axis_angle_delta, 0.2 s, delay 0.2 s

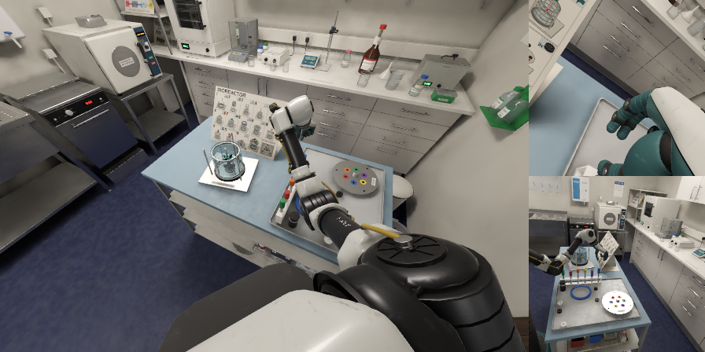R 552 -428 201, -1 1 -100, 61 -79 -1, 32, tips 15 24 125, 24 70 126, 7 70 125, -10 40 66, -21 39 60. Base. Head -25 50. Camera 61 -38 688, 58 -27 -77, -42 -91 0

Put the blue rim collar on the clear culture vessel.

position: -0.9 0.1 -0.3; rotation: 0.01 0.04 1.00 2.5; gripper: 3.2; thumb: 0.0 0.0 0.0; index: 0.0 0.0 0.0; middle: 0.0 0.0 0.0; ring: 0.0 0.0 0.0; little: 0.0 0.0 0.0
base: 0.0 0.0 -0.4
head: 0.1 0.0
